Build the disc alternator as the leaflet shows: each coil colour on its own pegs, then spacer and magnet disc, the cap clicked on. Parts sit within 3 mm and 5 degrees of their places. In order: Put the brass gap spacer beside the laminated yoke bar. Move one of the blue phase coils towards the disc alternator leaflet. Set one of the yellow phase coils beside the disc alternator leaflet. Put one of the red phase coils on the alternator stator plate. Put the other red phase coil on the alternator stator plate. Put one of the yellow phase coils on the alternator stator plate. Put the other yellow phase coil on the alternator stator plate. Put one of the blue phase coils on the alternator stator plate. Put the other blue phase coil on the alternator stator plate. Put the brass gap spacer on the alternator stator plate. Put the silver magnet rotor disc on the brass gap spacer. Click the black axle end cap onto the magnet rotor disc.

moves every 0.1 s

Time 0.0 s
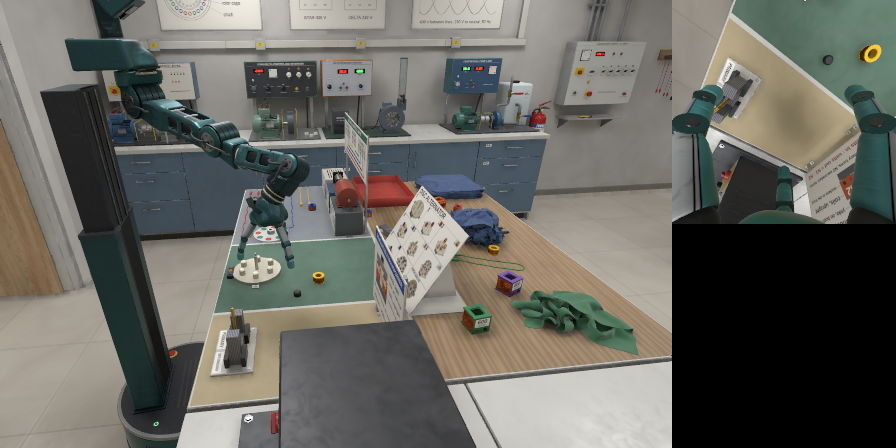C526 R456633475500600500598500522148t500416653i573542653m427542653e419565514

hold
R499503499500498500500
R498508498500495500500
R495515497500491500500
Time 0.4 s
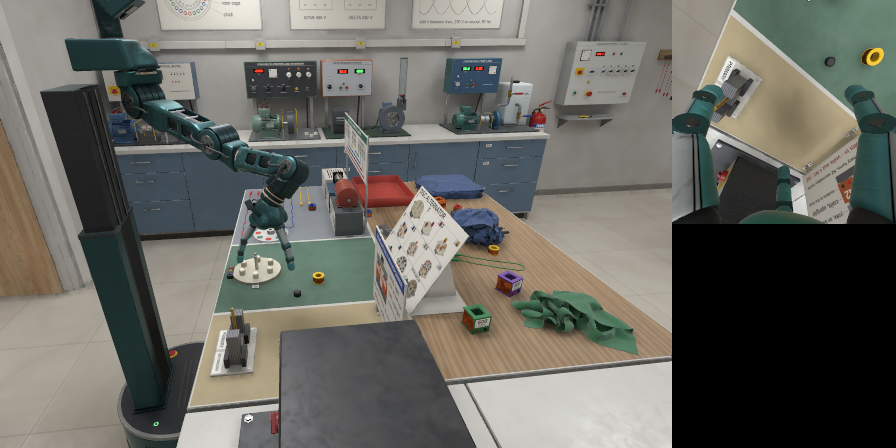C526 R456635474500600500596500526148t500416653i573542653m427542653e418567515

R492521497500487499500
R486525498499484499500
R480526501499483500500
R473526505499483500500
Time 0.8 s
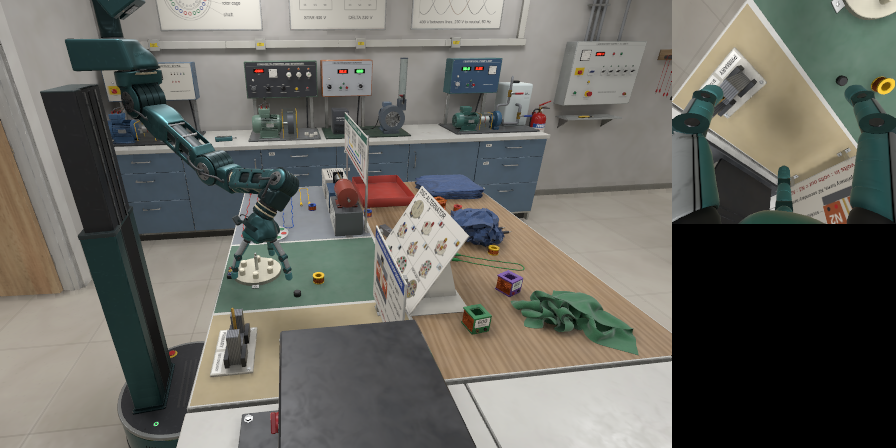C526 R449645474500600500588500548148t500416653i573542653m427542653e411587519

R466524510498482500500
R459520515498482500500
R456515520498482500500
R455511523498483501500
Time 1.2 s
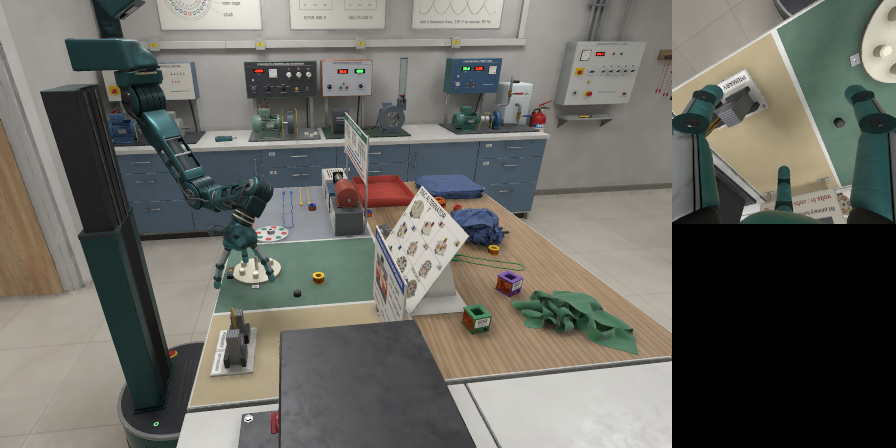C526 R432653480501600497573501569148t500416653i573542653m427542653e394610529

R455507526498484501500
R456504528499485502500
R458503530499486502500
R459501531499486501500
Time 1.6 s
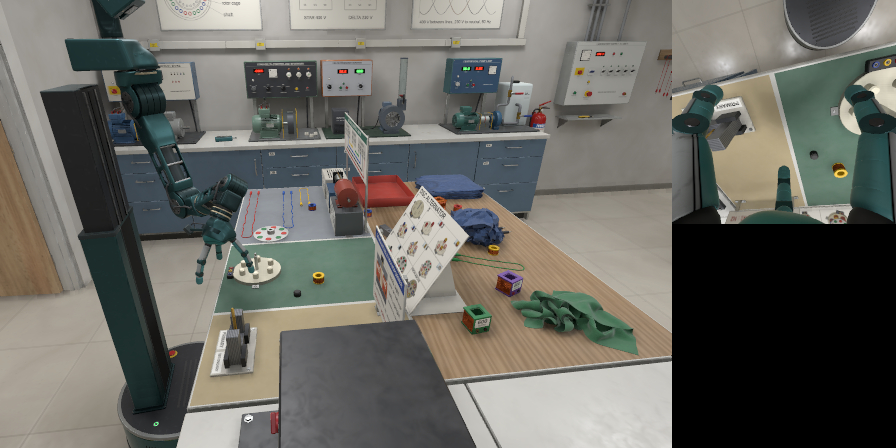C526 R414655492500600495556504582148t500416653i573542653m427542653e376623542

R460501532500486501500
R460500534500485501500
R461500534501485501500
R464500534502487500500
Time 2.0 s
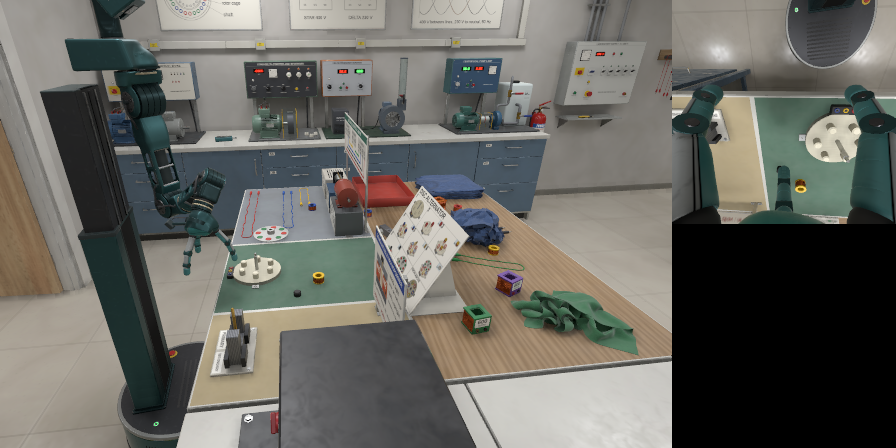C526 R397655506500600496537504593148t500416653i573542653m427542653e357629555

R468501534503490500500
R476501530503494501500
R484501524503497501500
R492501515
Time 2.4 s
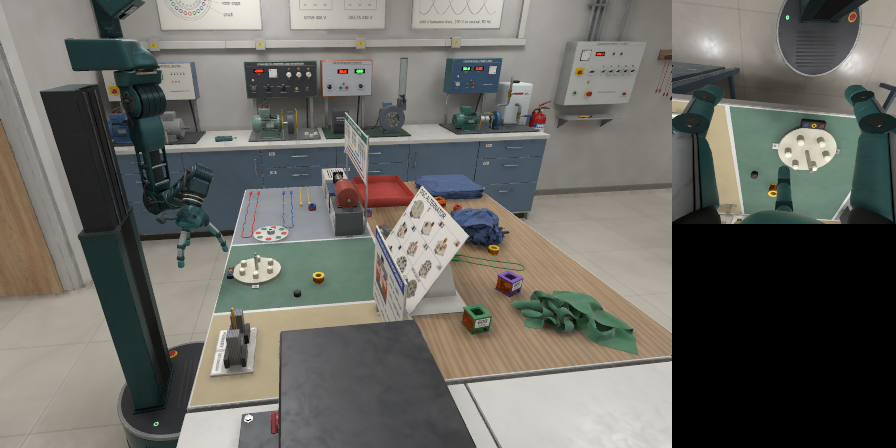C526 R388655518500600499530501595148t500416653i573542653m427542653e343629563

R497500506
hold
R500500499501500500500
hold
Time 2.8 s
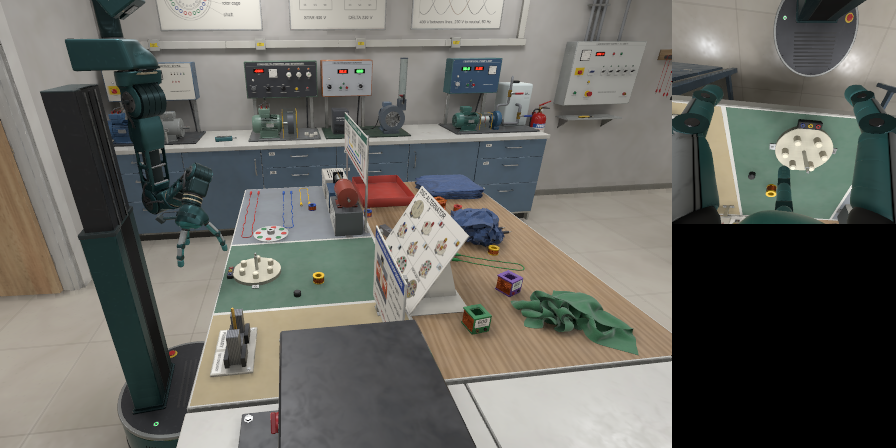C526 R387655518500600500530500595148t500416653i573542653m427542653e342629564

hold
hold
B500500502
B500500506
B500500514
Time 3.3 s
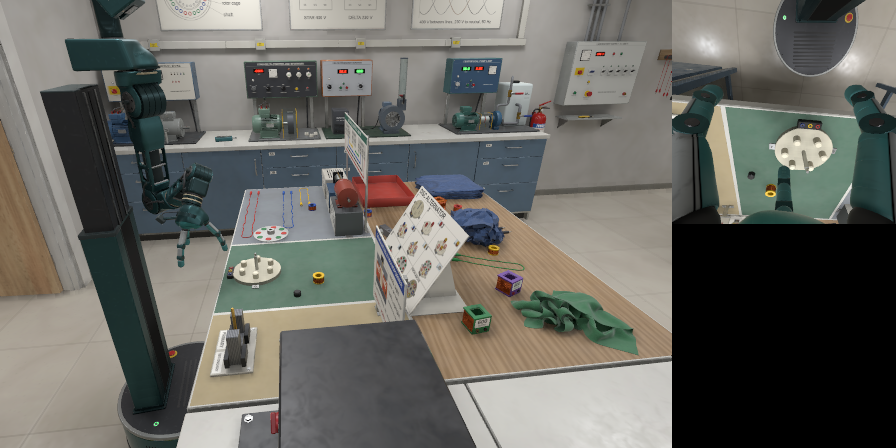C526 R387655519500600500529500596148t500416653i573542653m427542653e342629564

B500500521
B500500528
R500500501 B500500534
B500500541
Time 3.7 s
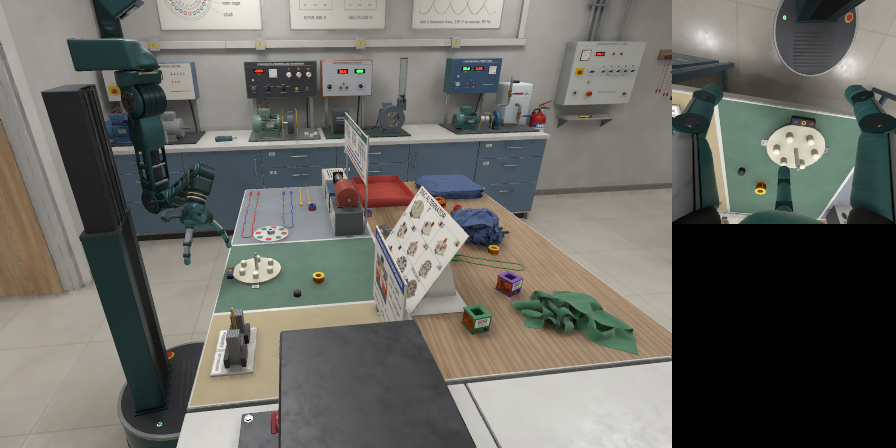C526 R390655523500600500522500598148t500416653i573542653m427542653e341629565

B500500547
B500500553
B500500558
B500500564
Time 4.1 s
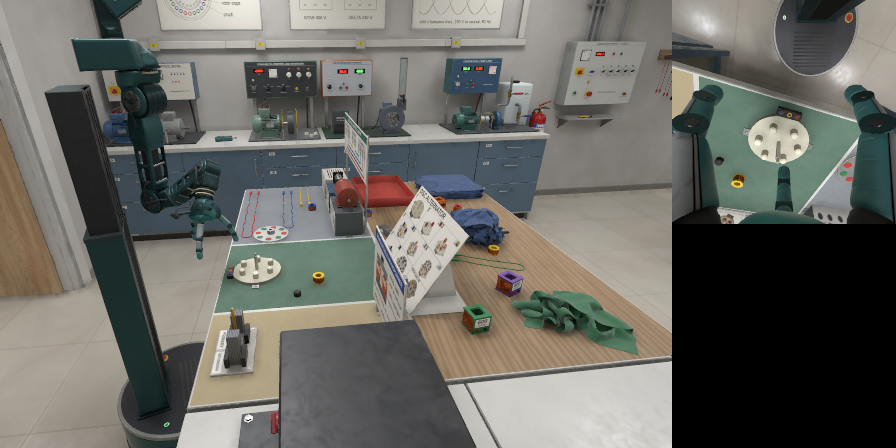C526 R394655532500600500507500600148t500416653i573542653m427542653e339629567

R501500501 B500500568
B500500572
B500500576
B500500580
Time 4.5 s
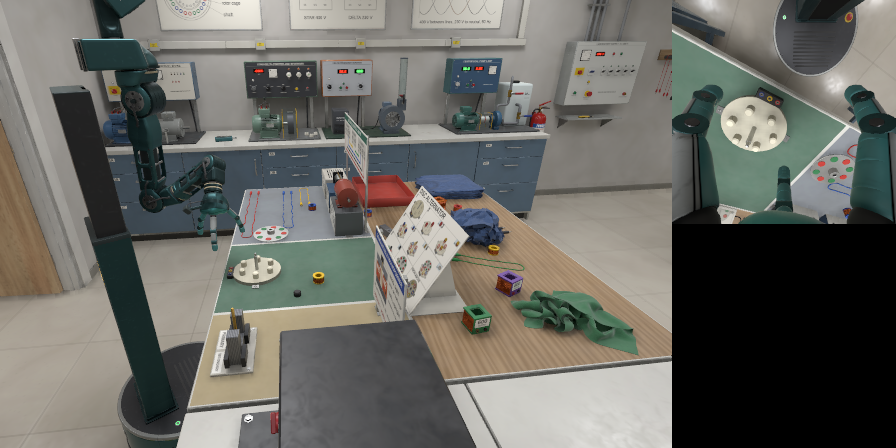C526 R398656547500600500487500599148t500416653i573542653m427542653e337629568

B500500582
B500500585
B500500587
B500500589
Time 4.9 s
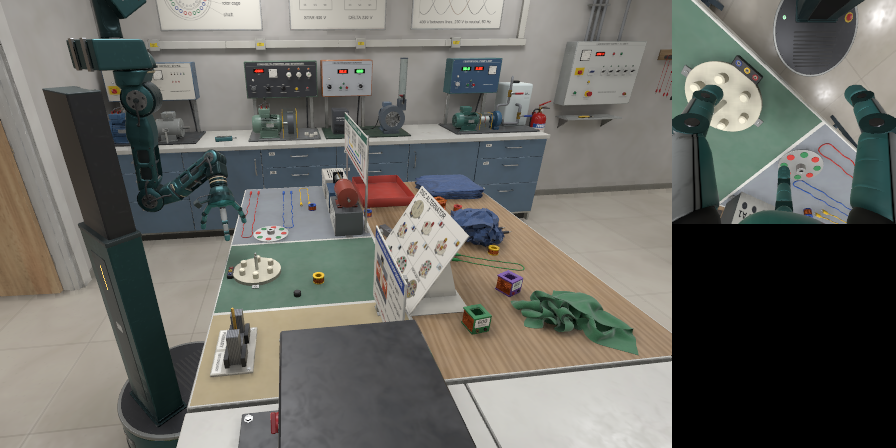C526 R398656563500600500463500593148t500416653i573542653m427542653e334629570

B500500588
B500500589
B500500589
B500500588
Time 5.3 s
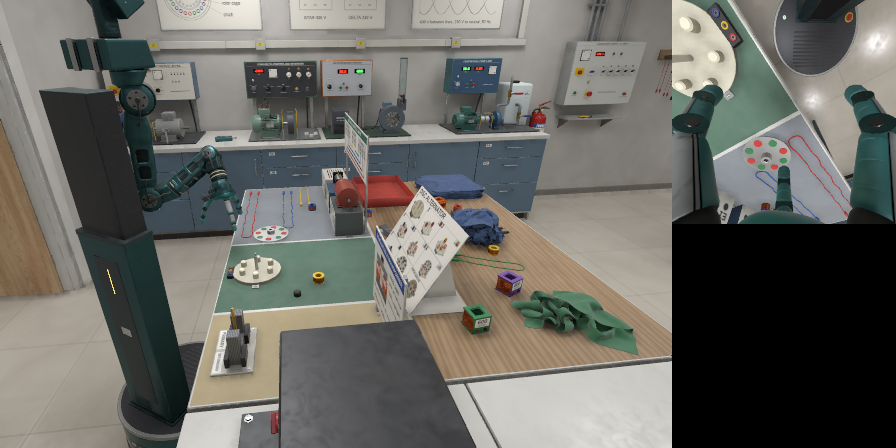C526 R394656580500600500440500580148t500416653i573542653m427542653e330629570

B500500586
B500500585
B500500582
B500500579
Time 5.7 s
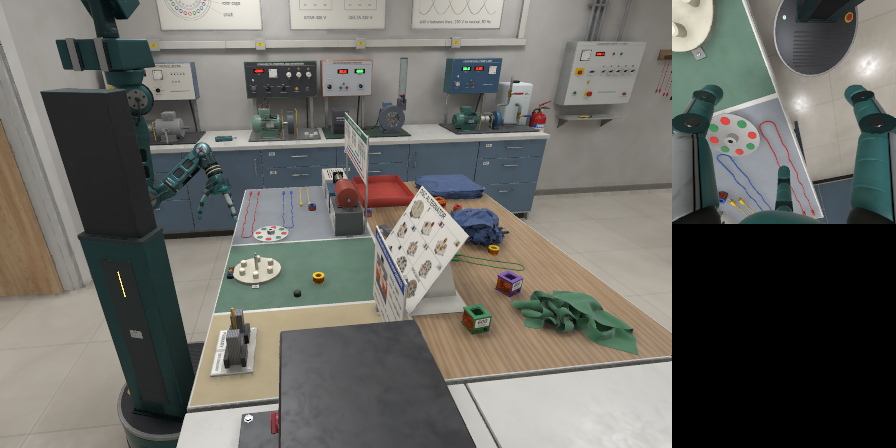C526 R386656595500600500423500563148t500416653i573542653m427542653e326629570

B500500574
B500500571
B500500566
B500500561
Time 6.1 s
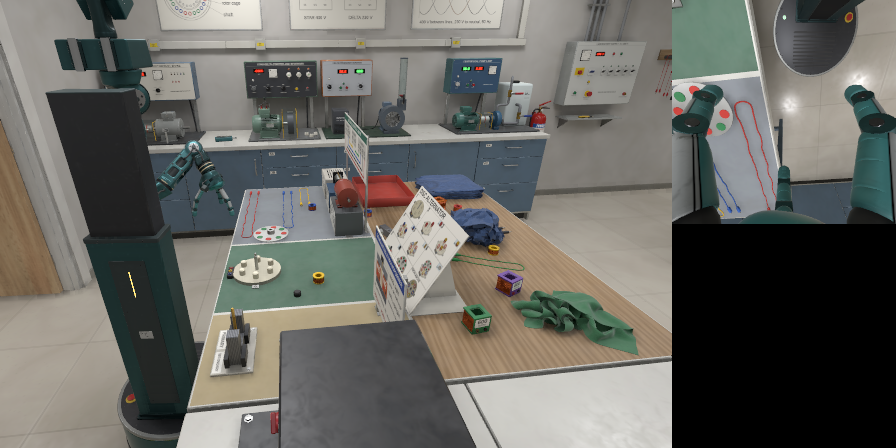C526 R376656606500600500411500546148t500416653i573542653m427542653e324629569

B500500556
B500500551
B500500544
R501500499 B500500538
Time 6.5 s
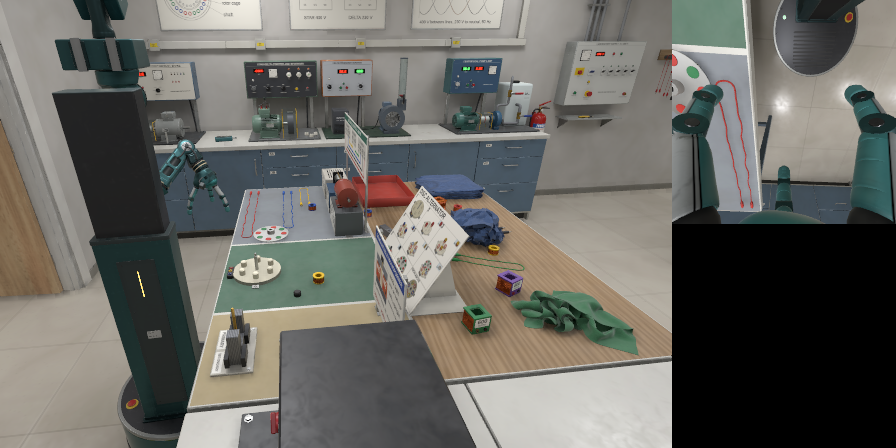C526 R368656612500600500405500532148t500416653i573542653m427542653e322629568

B500500531
B500500525
B500500518
B500500511
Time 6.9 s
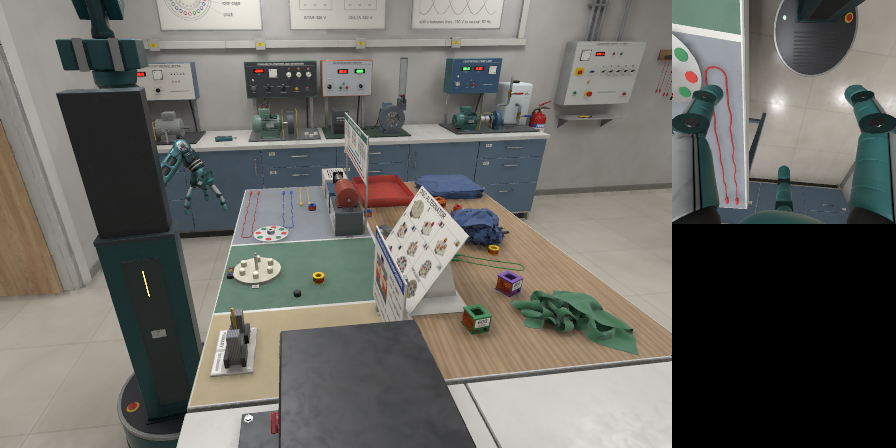C526 R364656615500600500403500525148t500416653i573542653m427542653e321629567

hold
hold
hold
B500500500
B504500500
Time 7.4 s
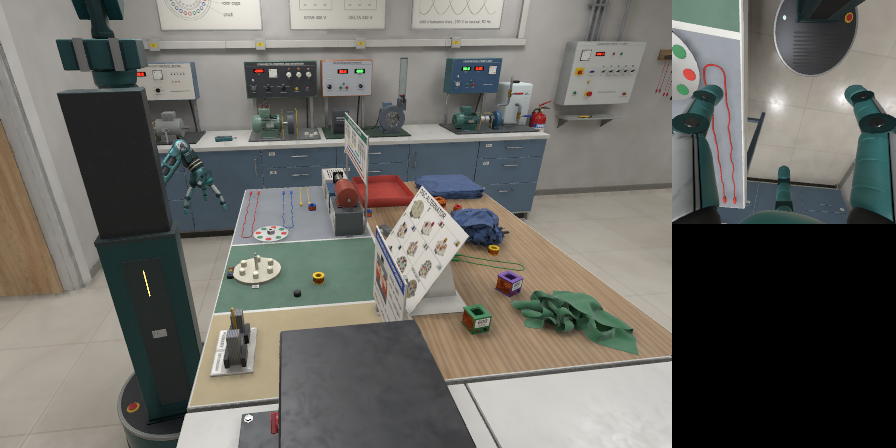C526 R363656615500600500403500524148t500416653i573542653m427542653e320629567

B509500500
B516500500
B522500500
B529500500
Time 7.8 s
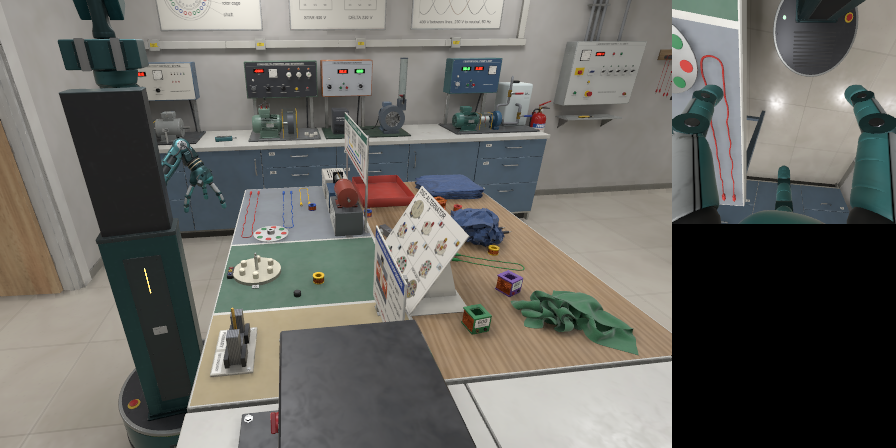C526 R362655620500600501403500524148t500416653i573542653m427542653e319629573

B535500500
B540500500
B545500500
B551500500
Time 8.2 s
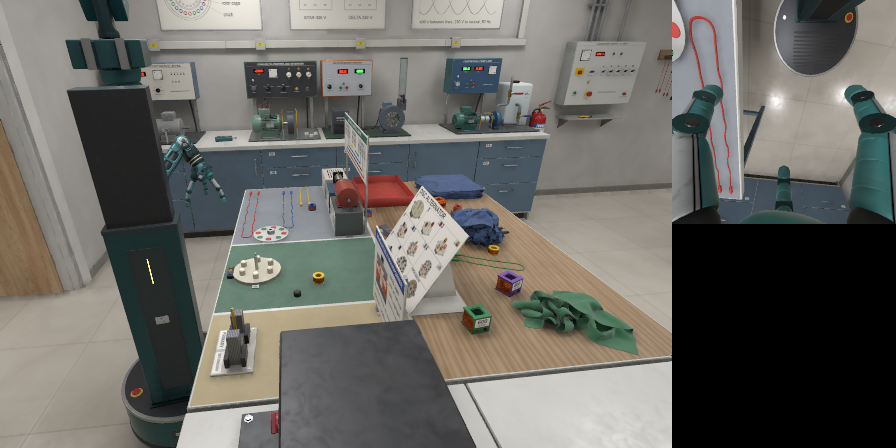C526 R357655636500600500403500524148t500416653i573542653m427542653e314629588

B556500500
B560500500
B563500500
B567500500
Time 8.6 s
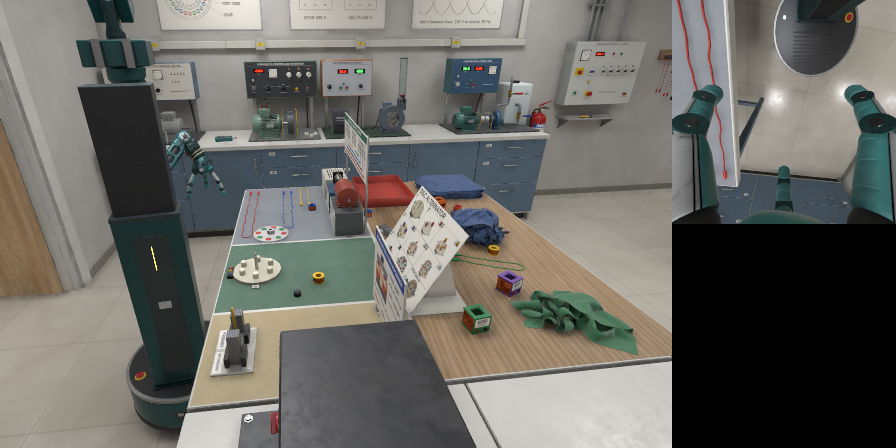C526 R351656660500600500403500524148t500416653i573542653m427542653e308629612

B570500500
B573500500
B574500499
B577500499
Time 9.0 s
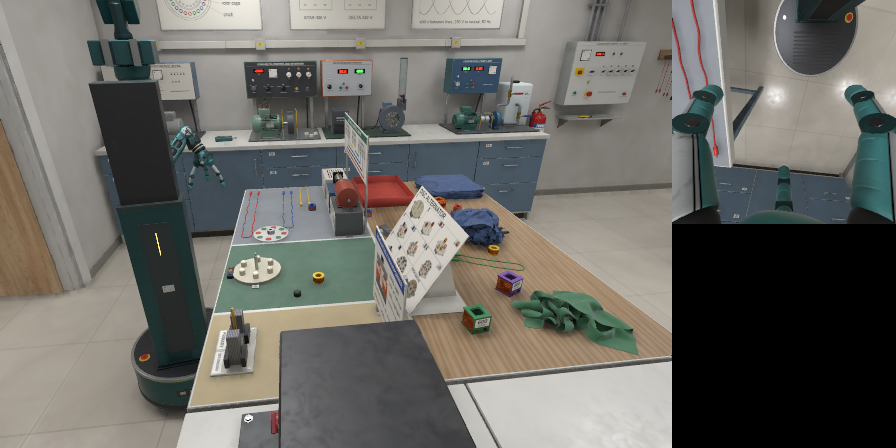C526 R342655688500600500403500524148t500416653i573542653m427542653e300629641

B577500500
B577500500
B577500500
B576500500
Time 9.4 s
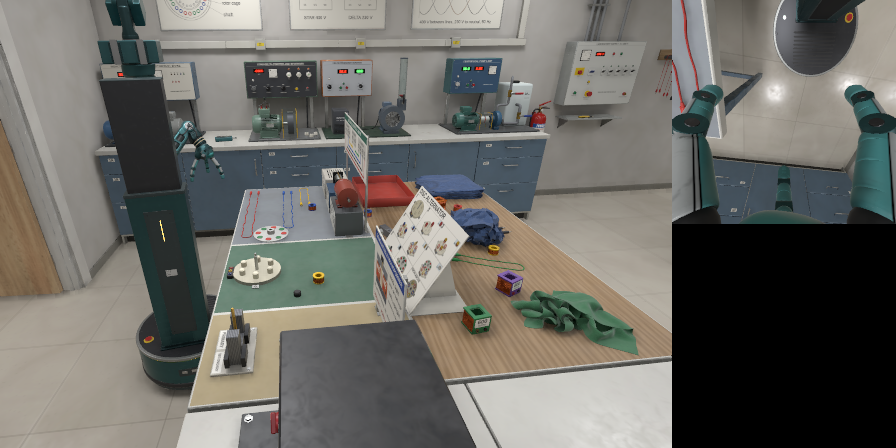C526 R334656720500600500403500524148t500416653i573542653m427542653e291629672

B574500500
B572500500
B570500500
B567500500
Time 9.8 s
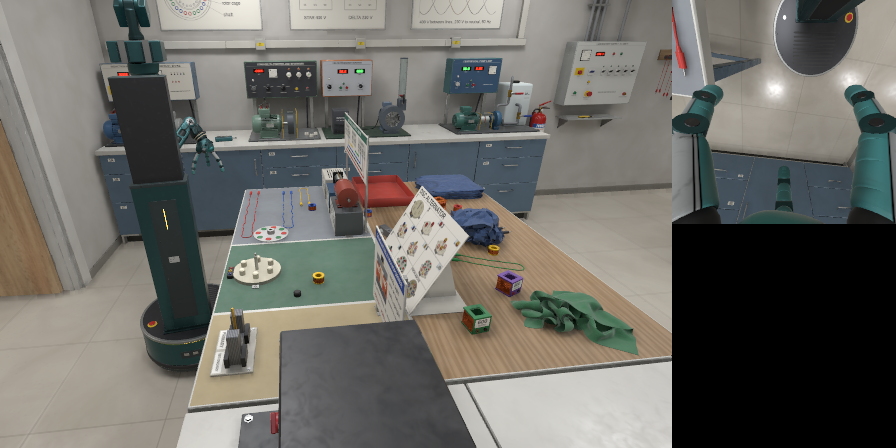C526 R325656749500600500403500524148t500416653i573542653m427542653e282629701

B564500500
B560500500
B555500500
B550500499
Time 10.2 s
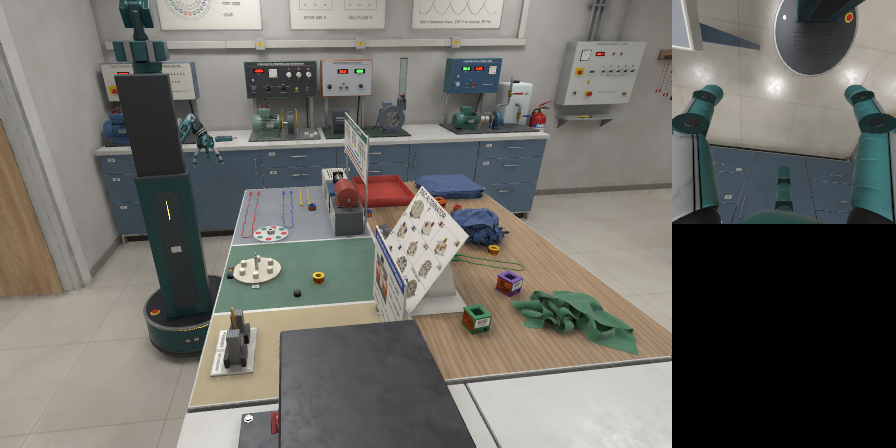C526 R318656773500600500403500524148t500416653i573542653m427542653e276629725

B545500499
B540500500
B534500500
B528500500
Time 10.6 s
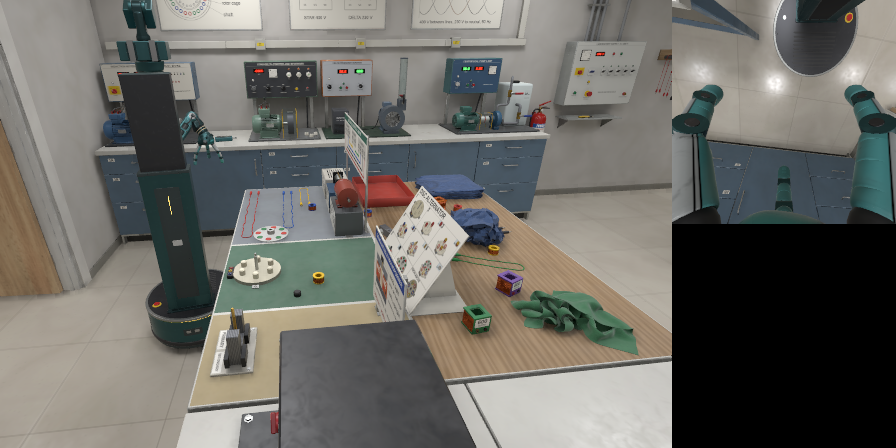C526 R314656790500600500403500524148t500416653i573542653m427542653e271629741

B522500500
B515500500
B509500500
hold
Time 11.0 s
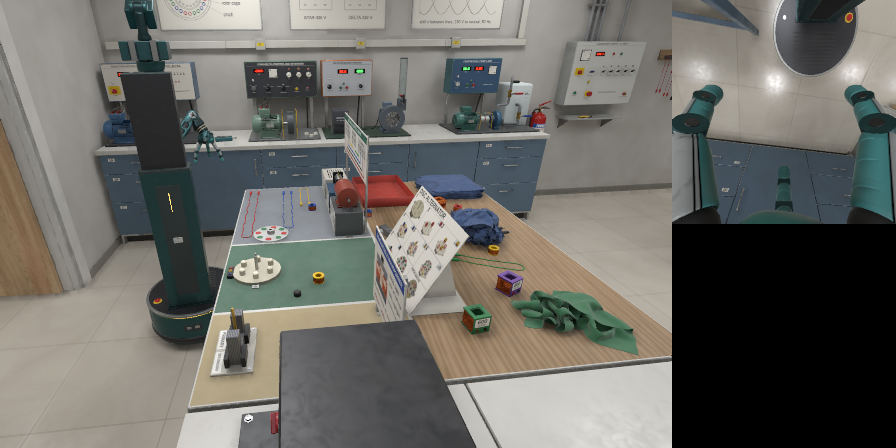C526 R312656796500600500403500524148t500416653i573542653m427542653e269629748

hold
hold
hold
hold
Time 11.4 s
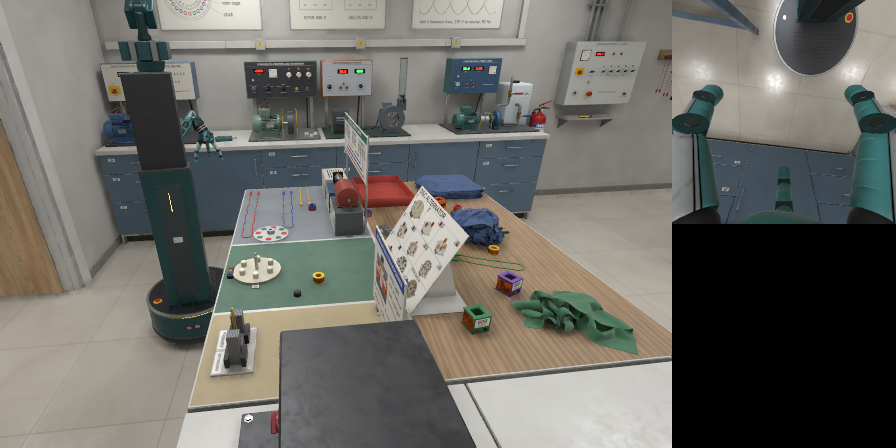C526 R312655796500600500403500524148t500416653i573542653m427542653e269629748

hold
B501500499
B503500495
B507500489
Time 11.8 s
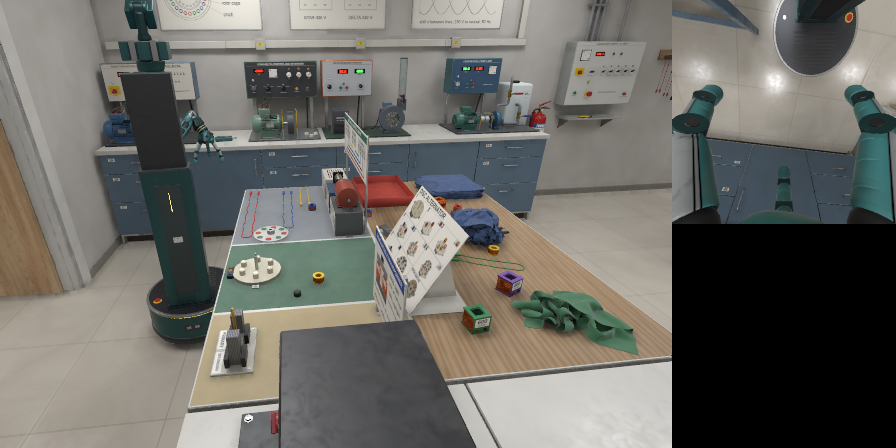C526 R312655796500600500403500525148t500416653i573542653m427542653e269629749

B512500482
B517500475
B521499469
B525499462
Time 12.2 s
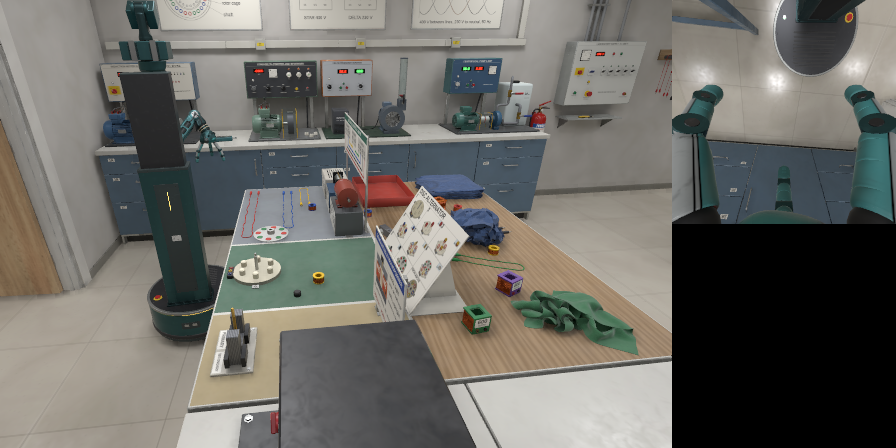C526 R314655800500600500405500531148t500416653i573542653m427542653e268629756

B529499457
R501500500 B533499451
B536498445
B540498439
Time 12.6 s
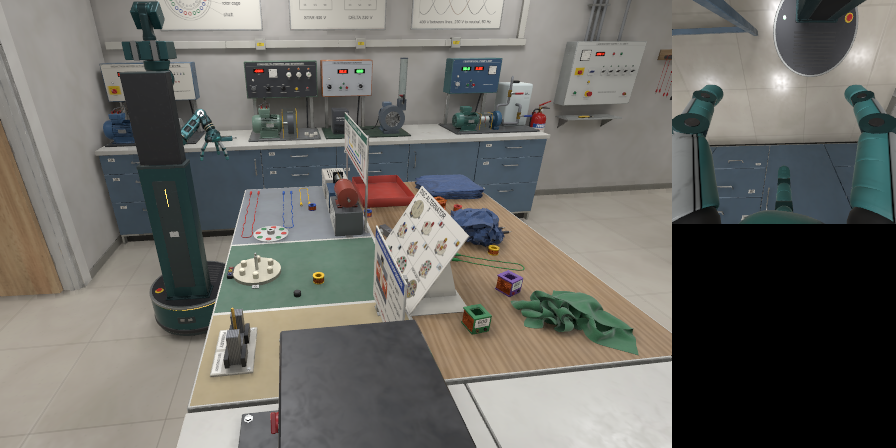C526 R320655807500600500410500544148t500416653i573542653m427542653e268629770

B543497436
B546497432
B549497427
B551496424
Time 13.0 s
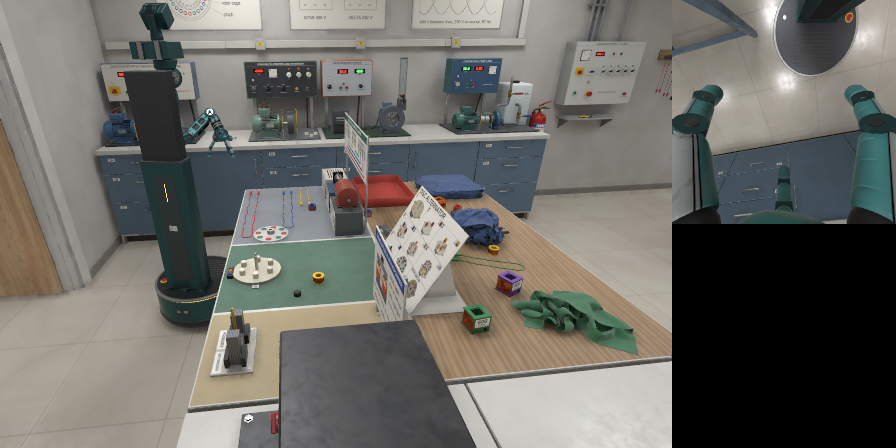C526 R330655816500600500421500561148t500416653i573542653m427542653e271629790

B553496420
B555496419
B557495416
B558495413
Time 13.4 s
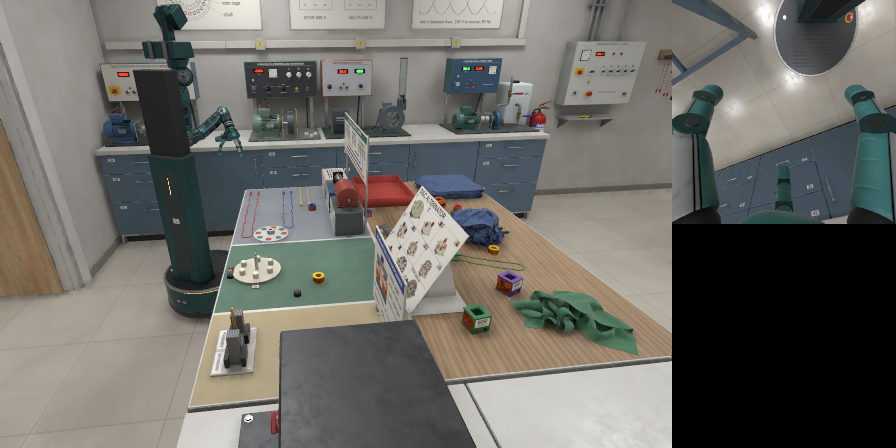C526 R344655824500600500438500578148t500416653i573542653m427542653e281629812

B559495413
B560495413
B559495412
B559495412
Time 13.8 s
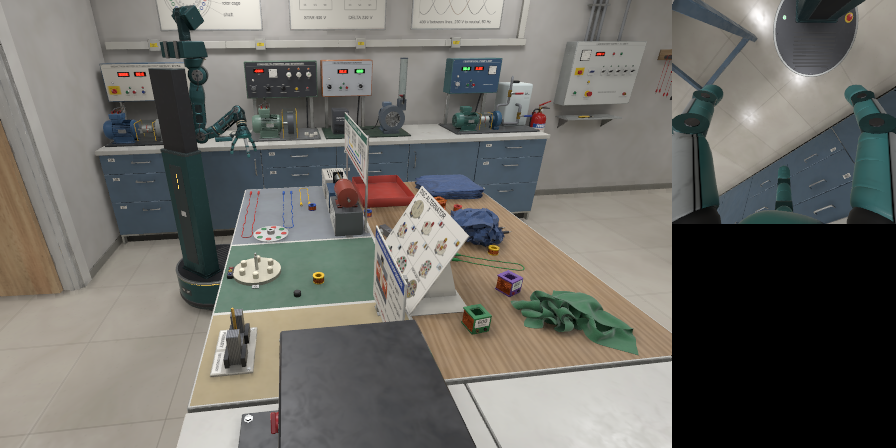C526 R360655829500600500460500591148t500416653i573542653m427542653e296629834

B559495413
B558495415
B556495417
B554495419
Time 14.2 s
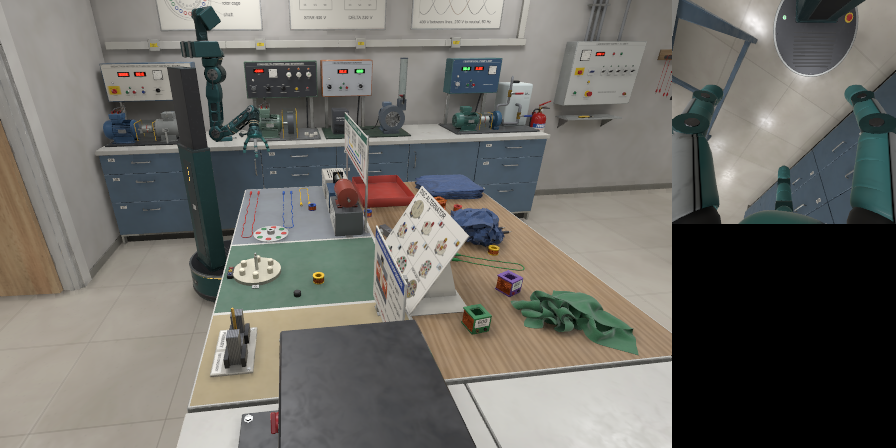C526 R377656830500600500484500599148t500416653i573542653m427542653e316629850

B553495422
B551496425
B549496430
B546496433
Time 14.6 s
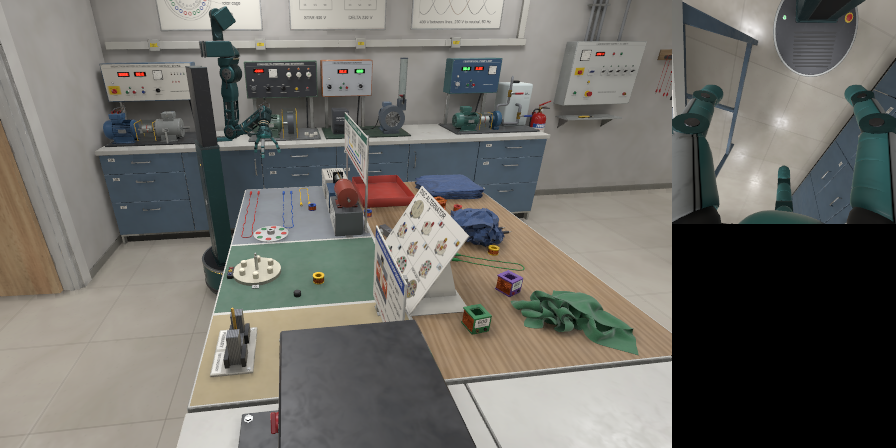C526 R392656826500600500506500600148t500416653i573542653m427542653e337629860

B543497437
B539497443
B536497448
B532498454
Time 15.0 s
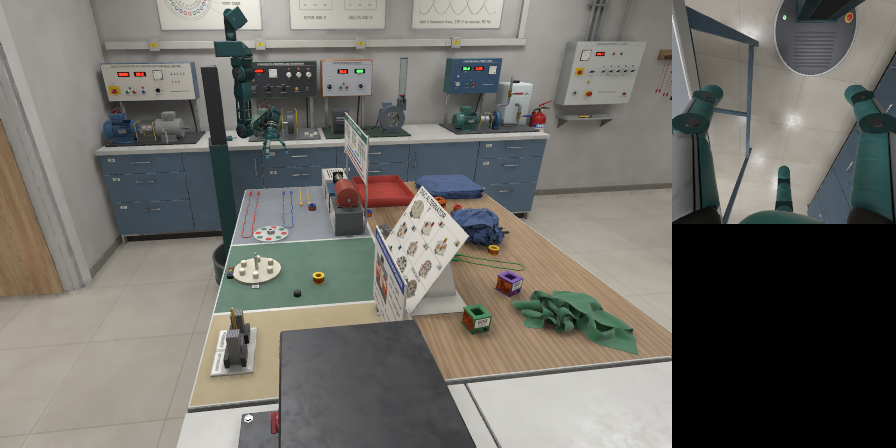C526 R403656821500600500524500597148t500416653i573542653m427542653e355629864

B528498462
B524498467
B520498473
B515499481
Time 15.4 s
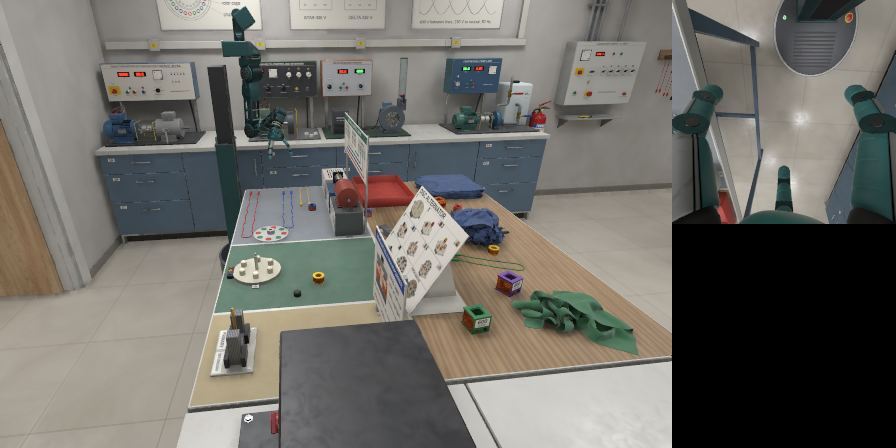C526 R409656817500600500535500594148t500416653i573542653m427542653e366629865

B511499487
R499500501 B507499491
hold
hold
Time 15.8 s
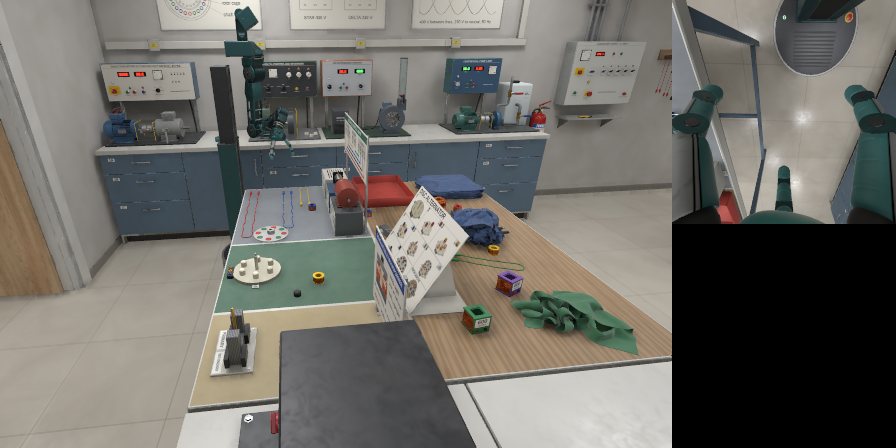C526 R412656817500600500537500593148t500416653i573542653m427542653e370629865

hold
hold
hold
hold
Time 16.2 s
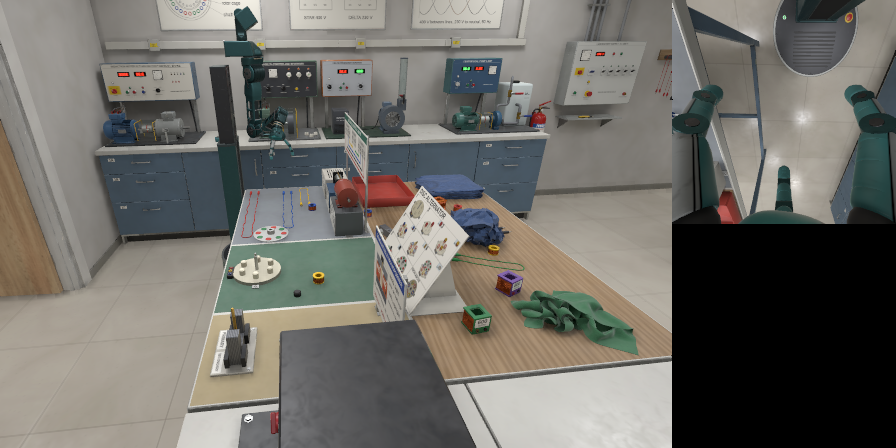C526 R411656817500600500537500593148t500416653i573542653m427542653e370629865

hold
hold
B500500500
B501500500
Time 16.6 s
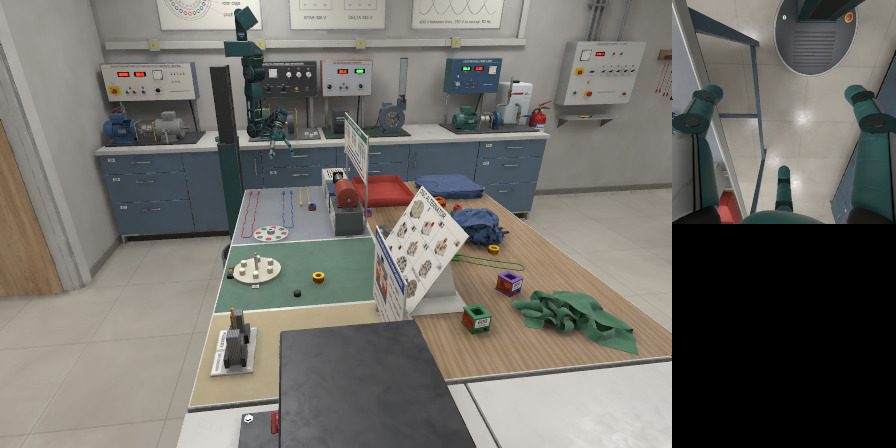C526 R411656817500600500537500593148t500416653i573542653m427542653e370629865

B504500500
B508500501
B512500502
B515500503
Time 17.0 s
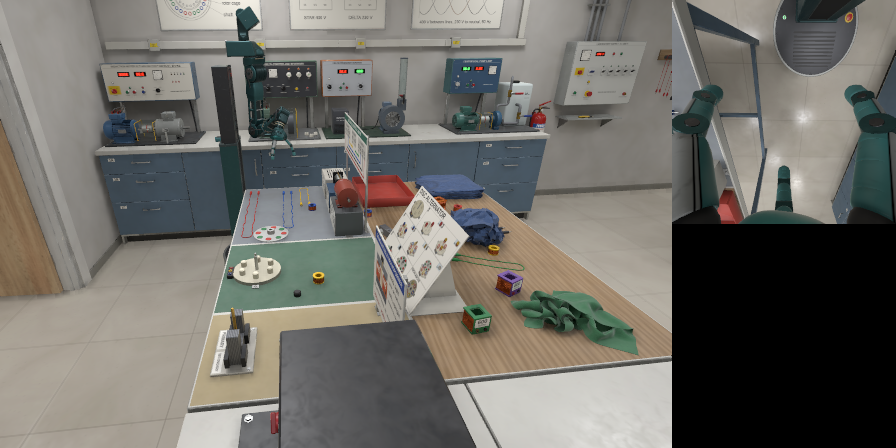C526 R414656817500600500538500593148t500416653i573542653m427542653e372629866

B519500504
B524500504
B528500505
B531501506
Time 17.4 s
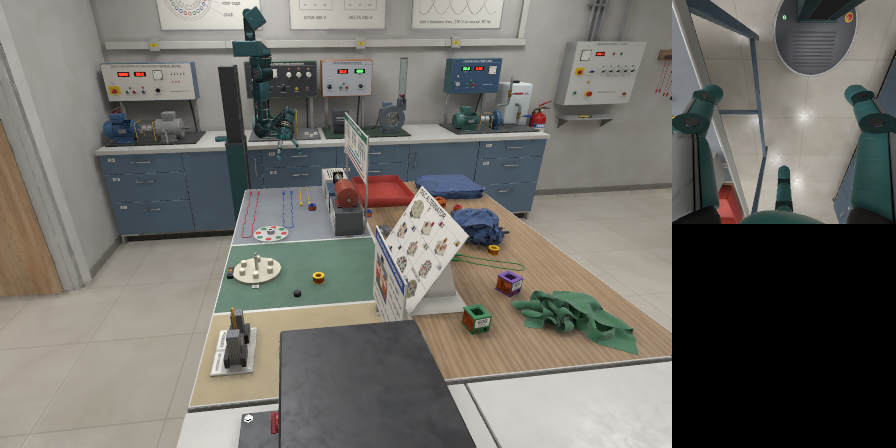C526 R424656818500600500538500592148t500416653i573542653m427542653e382629867

B535501507
B539501506
B542501505
B545501504
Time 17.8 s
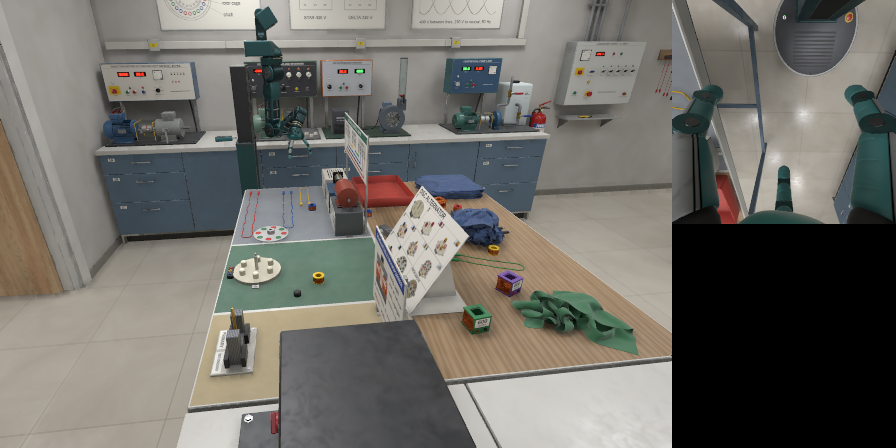C526 R441656820500600500538500593148t500416653i573542653m427542653e397629869

B548501503
B552501502
B554502502
B557502501
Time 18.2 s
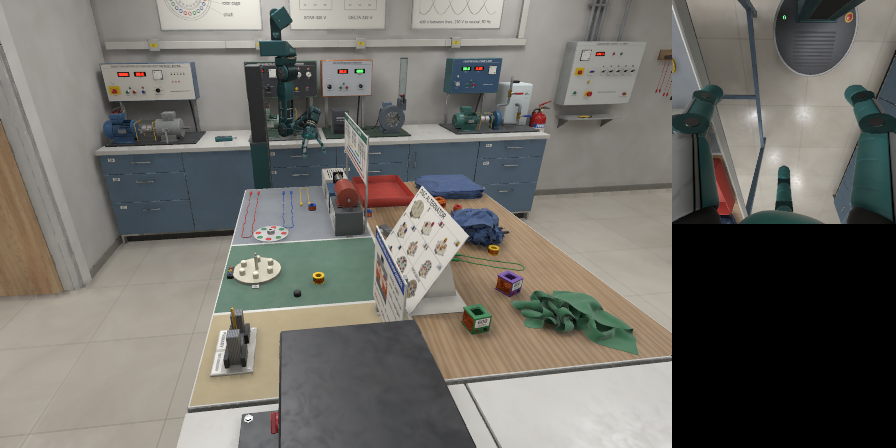C526 R463656823500600500537500593148t500416653i573542653m427542653e418629872

B560501499
B563501497
B566501497
B568501498
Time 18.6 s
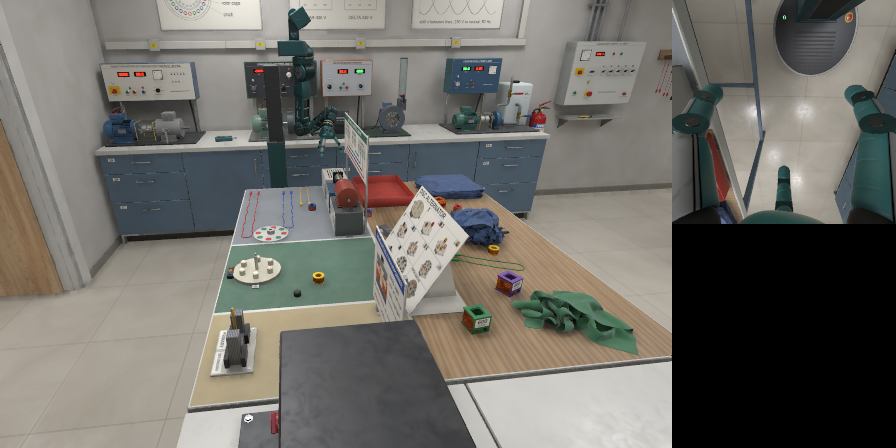C526 R489656827500600500538500593148t500416653i573542653m427542653e444629876

B569501497
B571501497
B573500496
B575500496
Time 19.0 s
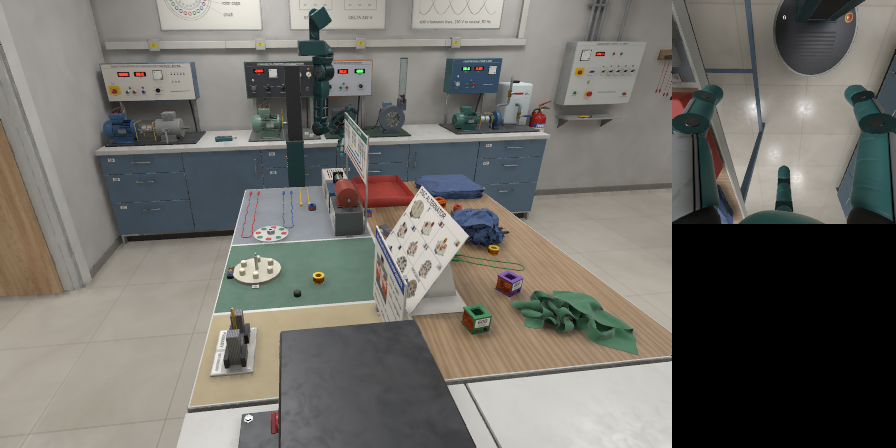C526 R518656831500600500538500592148t500416653i573542653m427542653e473629879

B576500498
B577501499
B578500498
B579500497
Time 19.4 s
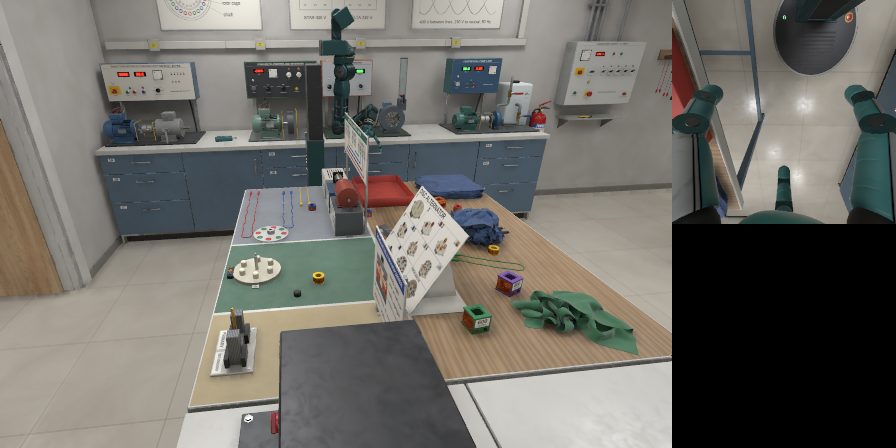C526 R550656835500600500538500592148t500416653i573542653m427542653e505629884

B579500498
B580500499
B580500498
B580500498
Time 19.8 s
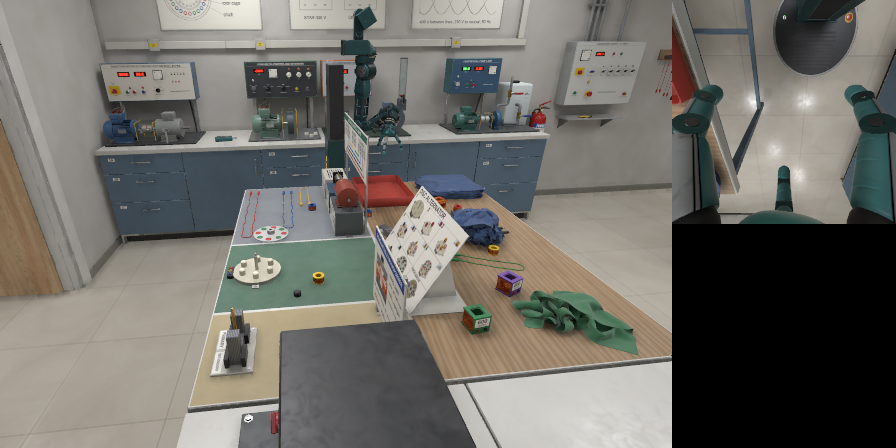C526 R583656839500600500539500592148t500416653i573542653m427542653e538629888

B579500499
B579500499
B578500498
B578500498
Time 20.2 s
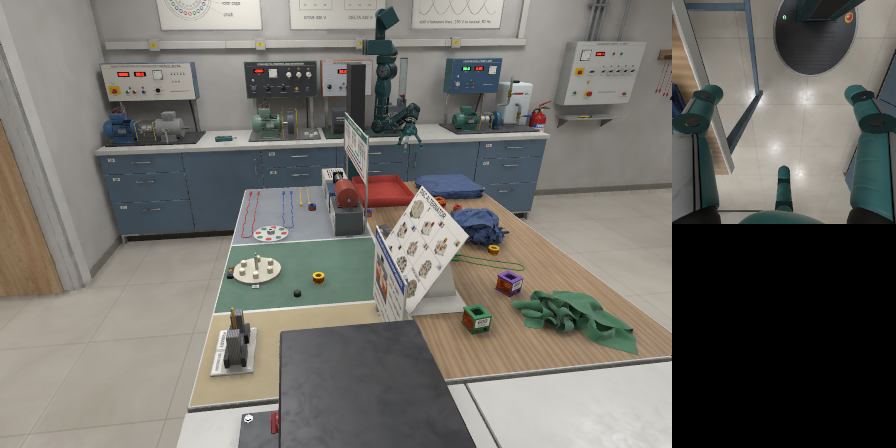C526 R616656843500600500539500592148t500416653i573542653m427542653e571629892

B577500498
B575500499
B574500499
B572500499
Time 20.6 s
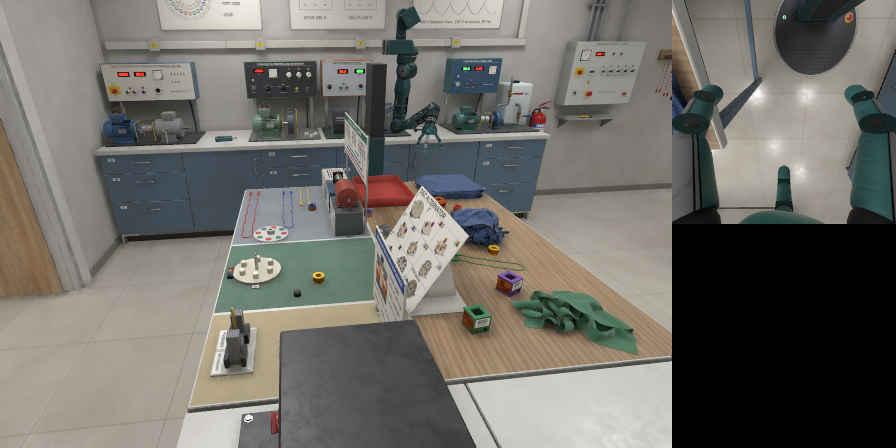C526 R647656846500600500539500592148t500416653i573542653m427542653e602629896

B570500499
B569500499
B566500499
B563500499
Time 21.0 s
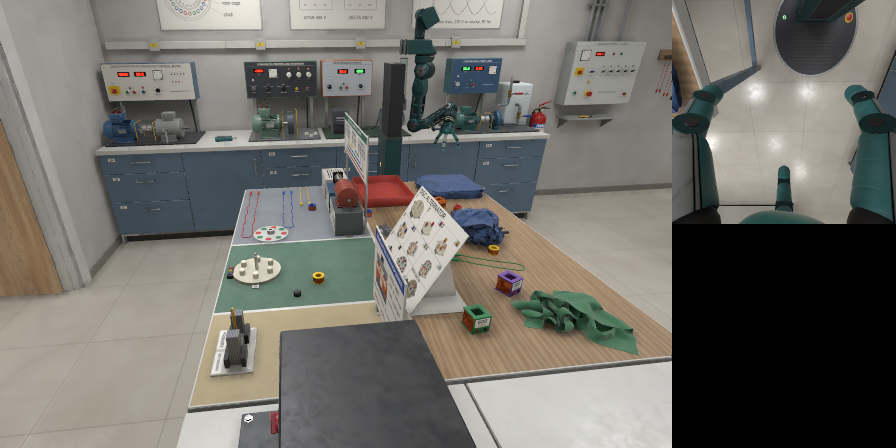C526 R675656849500600500540500592148t500416653i573542653m427542653e631629899

B561500499
B559500499
B556500499
B553500499
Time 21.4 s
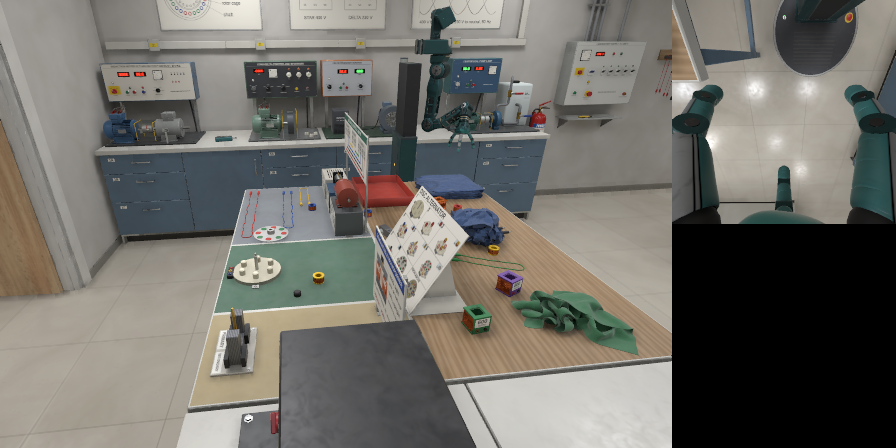C526 R699656852500600500540500592148t500416653i573542653m427542653e655629902

B550500499
B547500499
B543500499
B539500499
